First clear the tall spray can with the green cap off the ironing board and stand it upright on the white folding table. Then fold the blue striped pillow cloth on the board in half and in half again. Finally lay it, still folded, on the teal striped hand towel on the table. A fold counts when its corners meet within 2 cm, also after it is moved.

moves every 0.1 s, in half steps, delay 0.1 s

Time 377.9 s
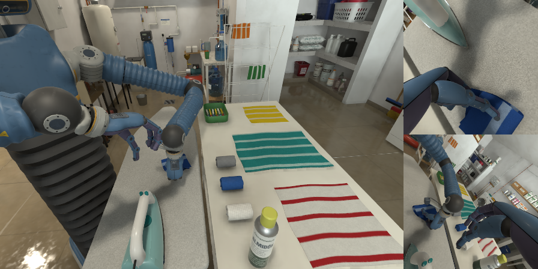C534 R450585353517597517569476568037t515516644i523567642m506568642r490568638e324529262 L457658404489579561493438578026t538506641i517467638m507463565r491464558e478602511

Lt498495501
Lt499495501
Lt500495501
Lt500495501
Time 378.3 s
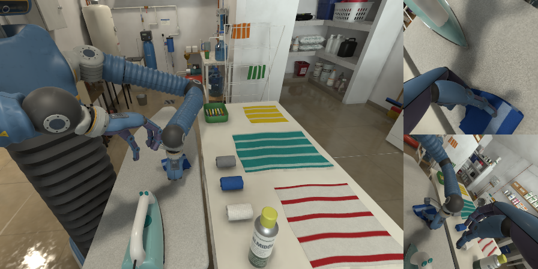C534 R450586353517597517569476568037t515516644i523567642m506568642r490568638e324529262 L457658404489579561493438578019t536499643i517467638m507463565r491464558e478602511

Lt500495500
Lt500496500
hold
hold
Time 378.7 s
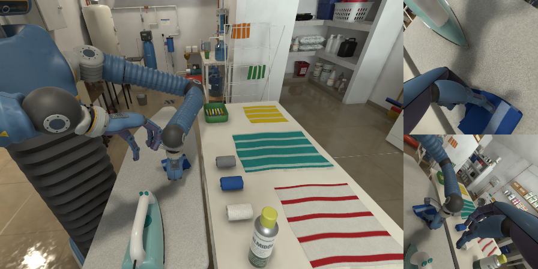C534 R450586353517597517569476568037t515516644i523567642m506568642r490568638e324529262 L457658404489579561493438578013t536493643i517467638m507463565r491464558e478602511

hold
Lt496494501
hold
Lt497494501
Lt499495500
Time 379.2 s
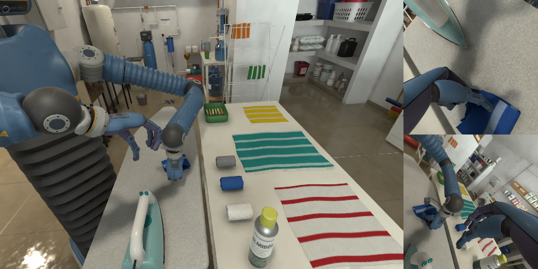C534 R450586353517597517569476568037t515516644i523567642m506568642r490568638e324529262 L457658404489579561493438578008t533488644i517467638m507463565r491464558e478602511

hold
hold
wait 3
Lt504506499
hold
